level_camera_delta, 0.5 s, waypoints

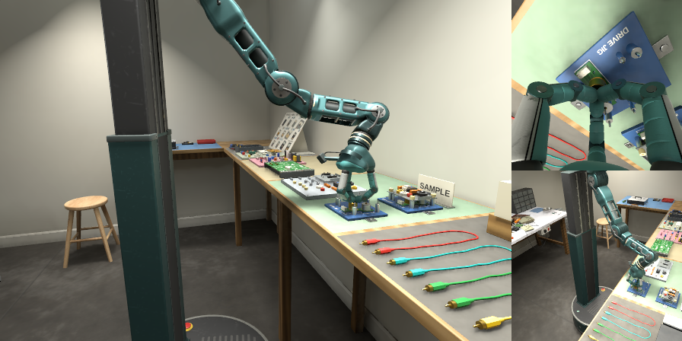R 267 257 782, 0 100 0, 82 -1 57, 0, tips 0 -8 136, 8 5 136, -6 3 136. Base. Camera 277, 0 20 98, 100 2 0

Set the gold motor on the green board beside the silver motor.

R501504500500500500500t500505497i493496495m505497495 B500500500
